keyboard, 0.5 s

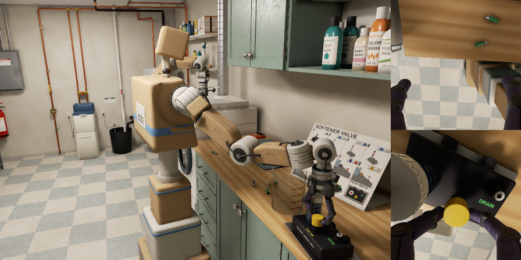R 388 538 854, 0 100 0, 49 0 -87, 29, tips 0 -23 146, 0 23 146. L 43 367 1879, 0 100 0, 38 0 -92, 126, tips 0 75 146, 0 -74 147. Base. Camera 642, -1 26 97, 100 2 0

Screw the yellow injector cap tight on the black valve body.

R> q10 z7 thumb 0 -22 8 index 0 28 9
